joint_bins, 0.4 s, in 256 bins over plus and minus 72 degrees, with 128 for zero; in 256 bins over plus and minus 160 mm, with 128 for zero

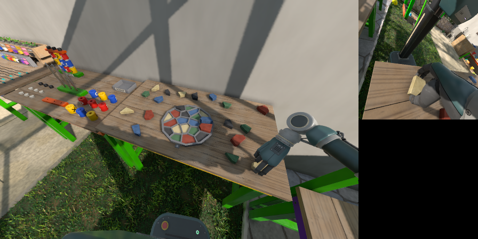R joints 50 71 -58 98 112 -100 -111, 378 -316 33, -1 0 -100, -71 70 0, 52, tips 15 14 125, 24 81 125, 6 82 125, -9 40 60, -21 40 54. Torso joints 612. Base. Camera 131 7 552, 66 10 -74, 15 -99 0

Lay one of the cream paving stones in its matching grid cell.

136 127 129 133 135 135 152 102 127 119 131 128 133 128 127 133 129 127 129 127 128 129 126 129 128 128 128
